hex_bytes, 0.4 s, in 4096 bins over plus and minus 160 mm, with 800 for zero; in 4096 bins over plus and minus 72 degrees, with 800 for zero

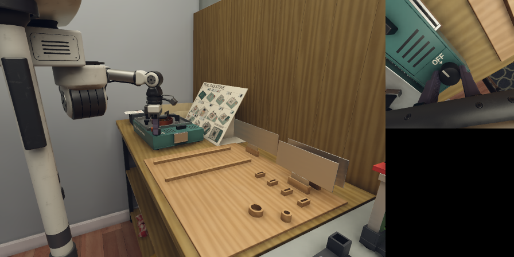R -161 280 891, 0 100 0, 3 0 -100, 36. Base. Camera 1217, 0 29 96, 100 -1 0

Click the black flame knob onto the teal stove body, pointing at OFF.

7FF8068347FA8087FDFFF800800800
